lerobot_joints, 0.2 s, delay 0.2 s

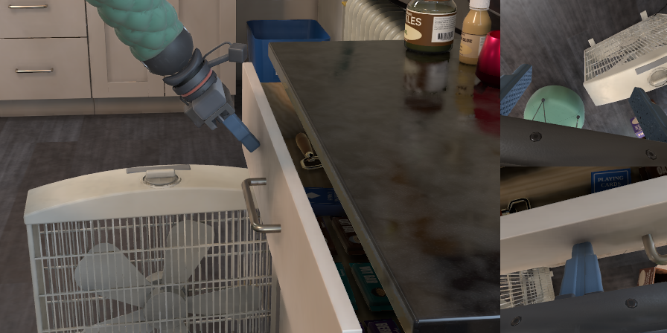R joints 13 122 -38 127 55 -53 102, 530 -731 92, 38 -52 -77, -80 -59 0, 0. L joints 101 17 -87 81 99 -97 65, 836 -72 226, 0 0 -100, 0 -100 0, 110. Torso joints 451. Camera -526 -1345 558, 80 47 -38, 51 -86 1
{"right_j1.pos": 13.4, "right_j2.pos": 122.1, "right_j3.pos": -37.8, "right_j4.pos": 127.2, "right_j5.pos": 55.0, "right_j6.pos": -52.9, "right_j7.pos": 102.2, "right_grip.pos": 0, "left_j1.pos": 101.1, "left_j2.pos": 17.0, "left_j3.pos": -87.3, "left_j4.pos": 81.4, "left_j5.pos": 99.4, "left_j6.pos": -97.2, "left_j7.pos": 65.3, "left_grip.pos": 100, "t1.pos": 450.8}

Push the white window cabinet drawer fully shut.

{"right_j1.pos": 11.8, "right_j2.pos": 118.7, "right_j3.pos": -36.7, "right_j4.pos": 121.7, "right_j5.pos": 48.9, "right_j6.pos": -52.9, "right_j7.pos": 102.7, "right_grip.pos": 0, "left_j1.pos": 101.1, "left_j2.pos": 17.1, "left_j3.pos": -87.3, "left_j4.pos": 81.6, "left_j5.pos": 99.4, "left_j6.pos": -97.2, "left_j7.pos": 65.3, "left_grip.pos": 100, "t1.pos": 452.2}
